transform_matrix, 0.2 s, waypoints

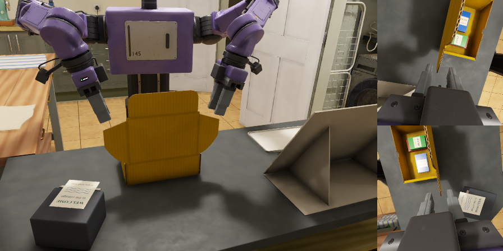R 636 -166 223, -2 31 -95, 99 12 2, 30. L 601 134 211, 3 -30 -95, -99 -16 2, 32. Base. Camera 1360 -107 521, -89 19 -42, 20 98 3
right matrix: -0.121 0.993 -0.016 0.636 0.942 0.120 0.313 -0.166 0.312 0.022 -0.950 0.223; gripper: 0.030
left matrix: 0.161 -0.987 0.029 0.601 -0.941 -0.162 -0.298 0.134 0.299 0.021 -0.954 0.211; gripper: 0.032
base: 0.000 0.000 0.000

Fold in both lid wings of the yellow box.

right matrix: -0.115 0.993 -0.021 0.635 0.943 0.115 0.312 -0.166 0.312 0.016 -0.950 0.224
left matrix: 0.115 -0.993 0.028 0.604 -0.945 -0.118 -0.306 0.134 0.307 0.009 -0.952 0.211
base: 0.000 0.000 -0.001
